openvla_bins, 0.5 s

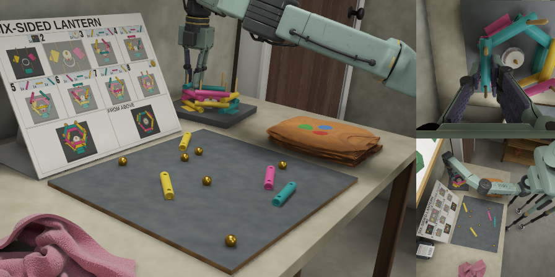R -41 -161 1444, -8 94 33, 89 22 -41, 16. Base. Camera 415, 8 -94 -33

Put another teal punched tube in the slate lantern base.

128 129 128 128 128 128 66 128 128 128
